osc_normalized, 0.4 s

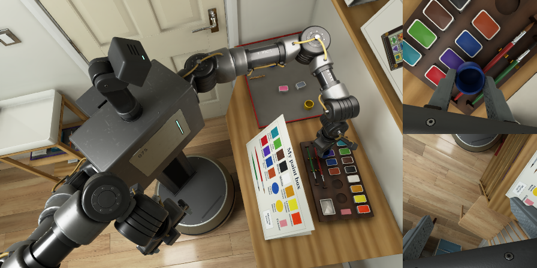R 354 -154 491, 0 0 -100, 0 100 0, 110. L 516 444 88, 14 -4 -99, -23 -97 0, 39. Base. Camera 533 -78 1178, -39 21 -90, 73 67 -16

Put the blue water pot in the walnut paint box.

[0.000, 0.000, 0.000, 0.000, 0.000, 0.000, -1.00, 0.488, -0.273, -0.010, 0.000, 0.000, 0.000, 0.38, 0.000, 0.000, 0.000]
